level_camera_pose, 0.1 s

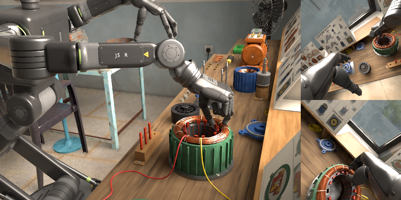R 155 366 702, 11 99 1, 98 -10 -14, 8, tips 15 31 124, 15 62 125, 6 44 70, -10 41 61, -21 40 55. L 1 196 962, 0 100 0, -98 0 21, 96, tips 15 12 123, 21 -106 124, 4 -106 125, -13 -107 122, -28 -104 102. Base. Camera 488, -2 39 92, 100 6 0
R539591426511599501598490486008t500500500i500500500m500500500r500500500l500500500 L500549491500600500402500521096t500500500i500500500m500500500r500500500l500500500 B500500500

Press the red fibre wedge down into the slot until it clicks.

R537592426511599501598490486007i500501500m500500502r500500502l500499503
